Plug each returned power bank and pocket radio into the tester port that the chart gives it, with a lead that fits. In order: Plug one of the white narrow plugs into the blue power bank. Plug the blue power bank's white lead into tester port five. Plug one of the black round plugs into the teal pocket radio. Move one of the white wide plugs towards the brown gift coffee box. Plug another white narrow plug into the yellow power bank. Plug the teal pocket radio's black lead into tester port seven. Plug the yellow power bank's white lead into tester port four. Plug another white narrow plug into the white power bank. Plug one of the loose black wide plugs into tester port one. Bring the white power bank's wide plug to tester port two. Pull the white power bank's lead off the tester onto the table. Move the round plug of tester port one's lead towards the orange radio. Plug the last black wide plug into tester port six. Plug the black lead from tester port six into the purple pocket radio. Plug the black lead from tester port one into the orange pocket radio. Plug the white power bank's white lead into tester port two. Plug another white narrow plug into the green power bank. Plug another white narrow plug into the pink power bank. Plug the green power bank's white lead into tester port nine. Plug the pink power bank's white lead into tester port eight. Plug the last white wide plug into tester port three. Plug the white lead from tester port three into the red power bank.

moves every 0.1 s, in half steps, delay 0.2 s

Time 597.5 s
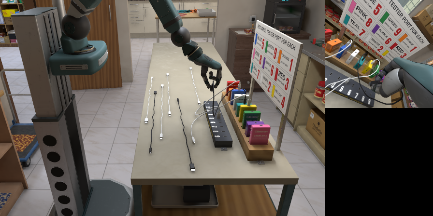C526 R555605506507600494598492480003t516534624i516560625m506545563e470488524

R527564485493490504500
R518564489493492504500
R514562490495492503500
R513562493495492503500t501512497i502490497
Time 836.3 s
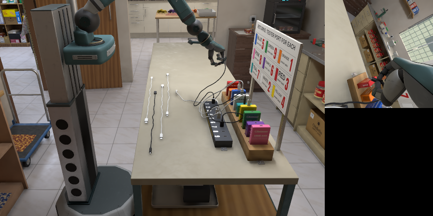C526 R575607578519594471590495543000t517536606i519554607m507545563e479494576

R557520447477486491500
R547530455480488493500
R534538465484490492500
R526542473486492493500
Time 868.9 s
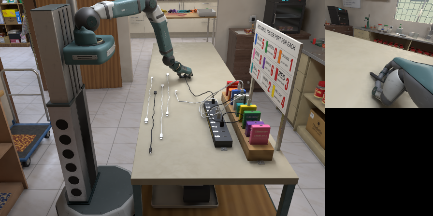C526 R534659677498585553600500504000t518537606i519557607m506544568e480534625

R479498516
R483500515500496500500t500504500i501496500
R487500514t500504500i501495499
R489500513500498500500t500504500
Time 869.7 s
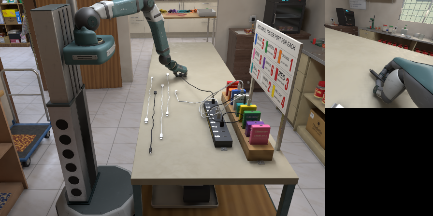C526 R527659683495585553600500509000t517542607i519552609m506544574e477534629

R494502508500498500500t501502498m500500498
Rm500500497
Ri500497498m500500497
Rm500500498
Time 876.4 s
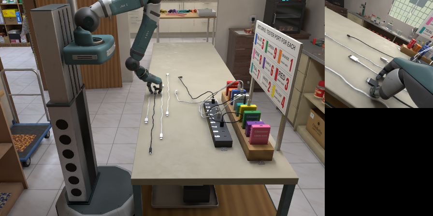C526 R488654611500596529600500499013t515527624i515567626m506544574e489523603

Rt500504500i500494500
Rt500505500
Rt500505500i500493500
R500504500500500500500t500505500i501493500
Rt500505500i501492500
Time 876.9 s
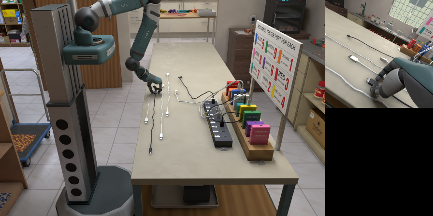C526 R488654611500596529600500499007t515531624i515563626m506544574e489523603

Rt499500500i501494499
Rt500504498i501492497m500500499
Rt500506498i501492497m500500497
Rt500505498
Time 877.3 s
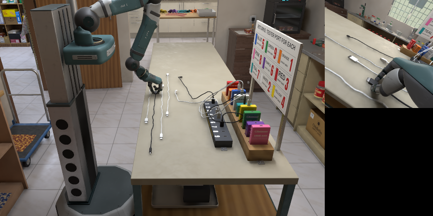C526 R488654611501596529600500499004t515532625i516560626m506544574e489523603

Rm500500497
Rm500500497
hold
R500504500508510500500m500500497
R501506498522524499500
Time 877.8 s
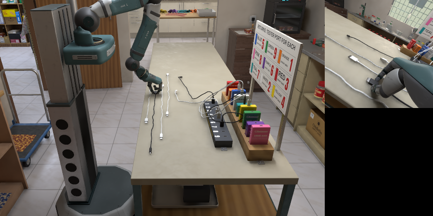C526 R488654611501596529600500499004t515532624i516559626m506544570e489523603

R504506499532532496500
R506508499536534495500
R508508498535532493500
R508508498536530489500
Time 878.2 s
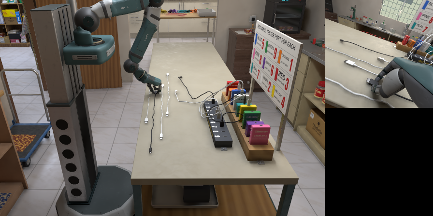C526 R489654611509589544598499482004t515532624i516559626m506544567e491531603

R508510498540528486500
R508512498539526484500
R510512500539522482500
R510514500540520480500
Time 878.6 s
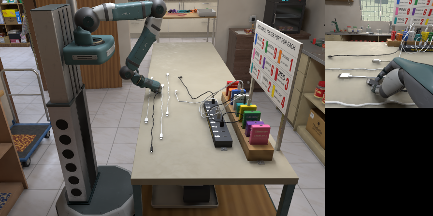C526 R491655612527573563592500461004t516532624i516558626m506544567e493546603

R510516500542516479500
R511516501540514478500
R508514500529508483500
hold
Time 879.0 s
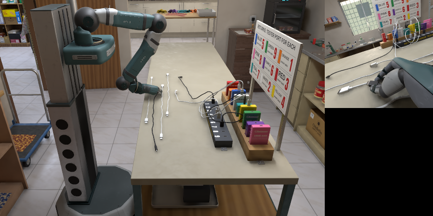C526 R493656612545546577586500449004t517531624i516557625m506544567e492564602

hold
hold
hold
hold
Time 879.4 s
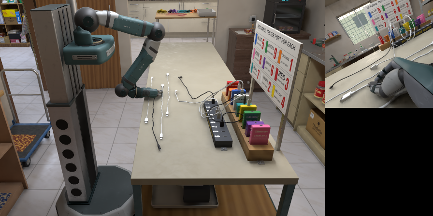C526 R494656612549536579585499447005t517531624i516557625m506544567e491567602

Rt499509498i501494498m500500499
Rt499514496i501489496
Rt499518495i502485494m500501498
R504498501499500502500m500501497
R506468499484498510500
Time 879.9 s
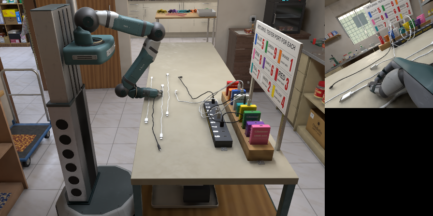C526 R494656612549536579585499447004t517531624i516556625m506544566e491567602

R508432492469496518500m500500498
R514412472466500519500t501513497i502490497
R523410451469506518500t501514496i502488496m500500499
R542418444473510515500t501516495i502486495
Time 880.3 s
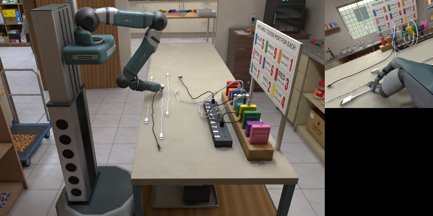C526 R496645609544554572586499449004t515532625i516557625m506545563e494545599

R559428446477508514500t501513496i502487495
R569434448479508514500t501515495i503485494
R572436443479508514500t501516495i503484494
R563436429477506514500
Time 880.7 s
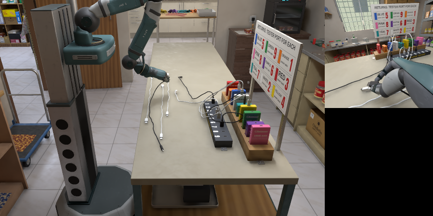C526 R507629597541571558582499443004t515532625i516557625m506545563e489511585

R547438416475506515500
R526444405471502517500
R514454400467500518500
R516466397467496518500
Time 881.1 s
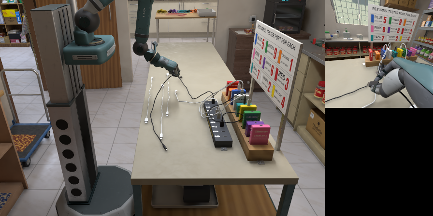C526 R517617580534584542581497441004t515532624i517557626m506545563e473487573

R528476398467492518500
R547482400469488518500
R560486403471486517500
R565486403471482517500
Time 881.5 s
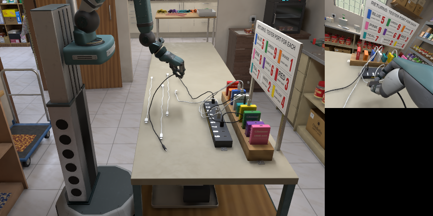C526 R523611559520595523585495447004t515532624i517557626m506545563e462479564

R565486405473480517500
R566484407475480516500
R566482409475478515500
R572472416472472511500
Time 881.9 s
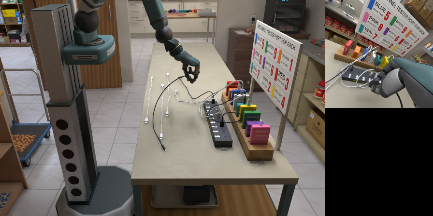C526 R536608539505600505592497460004t515532624i517557626m506545563e463481558

R574472426470470505500
R570496435469468501500
R565528445469468501500
R549554459473472500500t503516495
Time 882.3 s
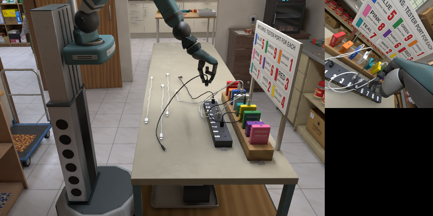C526 R552604522500599484598497482004t515532624i517557626m506545563e468487552

R533568473477478500500
R522566482481480499500
R517556487484484500500
R509534494
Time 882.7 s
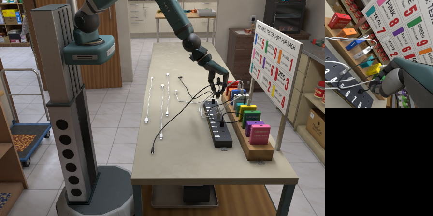C526 R560617514503595468600497501004t516532625i517557626m506545563e478499548

R502512500498498499500t501514496i501487495
Rt501509498i501491497
Rt501508498i501493498
hold
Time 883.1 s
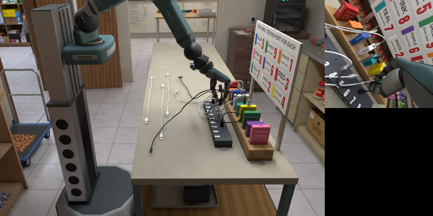C526 R562621513505593464600497505004t516532625i516557625m506545563e480503547

hold
hold
hold
hold
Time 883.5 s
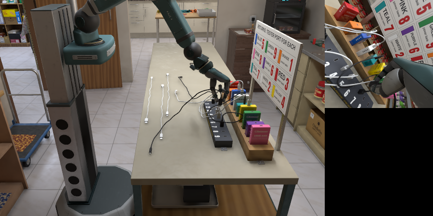C526 R562621513505593464600497505005t516531625i516558626m506545563e480503547

hold
hold
hold
hold
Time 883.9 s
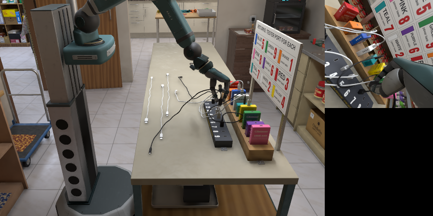C526 R562621513505593464600497505005t516531625i516558626m506545563e480503547

hold
hold
R489504474506510500500t499508498i501492497m500500501
R482510451511520501500
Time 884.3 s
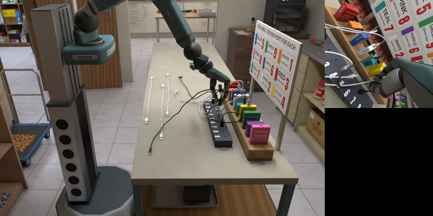C526 R562621513505593464600497505005t516531625i516558626m506545563e480503547

R483528457510518500500
R491544473506512499500
R498554490
R504552499
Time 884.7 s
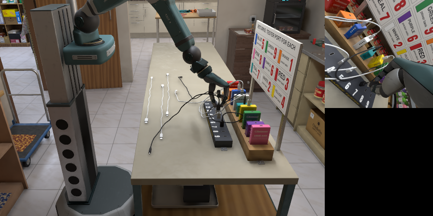C526 R559627505501596470600497492005t515531625i516558625m507545564e480507542

R510544506500498500500
R516534508500496500500
R521526511
R519522512500496500500
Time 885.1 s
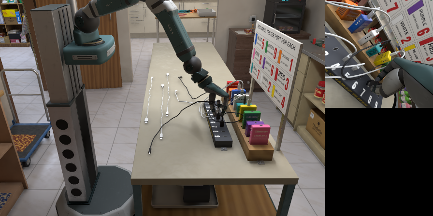C526 R561637506501596471600497493005t515531625i516558625m507545564e484515541

R514516513
R508510515500498500500
R503504520500496500500
R502502524
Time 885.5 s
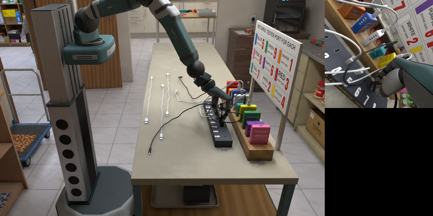C526 R564640509501596471600497495005t515531625i516558625m507545564e486519542

R502500524500496498500
R501498522500496500500
R501492512
R501486498500500500500
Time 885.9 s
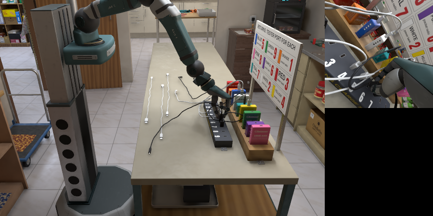C526 R564640513502596471600497498005t515531625i516558625m507545564e487518545

R504486484500502500500
R505490478500504500500
R504494483
hold
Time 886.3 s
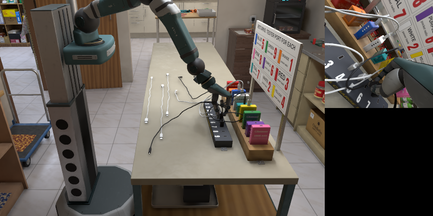C526 R565638511502596471600497497005t515531625i516558625m507545564e486517544

hold
hold
R501502514500498500500
R500504525500496500500
